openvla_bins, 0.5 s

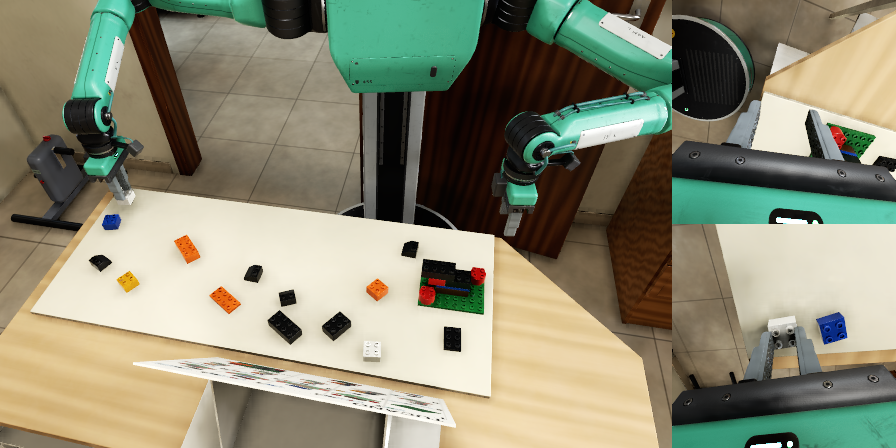R -503 -79 1215, 5 68 73, -12 73 -68, 25. L 353 -9 1058, 5 69 73, -8 73 -68, 52. Base. Camera 877, -5 -68 -73

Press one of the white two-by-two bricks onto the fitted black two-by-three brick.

218 138 89 128 129 130 0 128 128 128 128 128 128 120 128 128 128
